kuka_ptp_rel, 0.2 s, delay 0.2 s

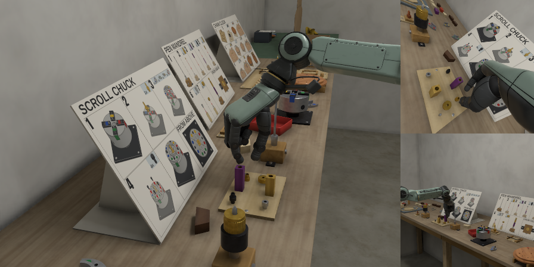R joints 30 23 72 28 -69 -50, 654 -214 75, 0 0 -100, 96 28 0, 8, tips 19 37 149, 21 75 150, 8 52 90, -14 48 80. Torso joints 785. Base. Camera 768 598 468, -1 -92 -38, -100 2 -2

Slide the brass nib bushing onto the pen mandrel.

PTP_REL {A1 0.15, A2 0.27, A3 -2.99, A4 0.59, A5 2.34, A6 -1.52}
GRIP(8.4)
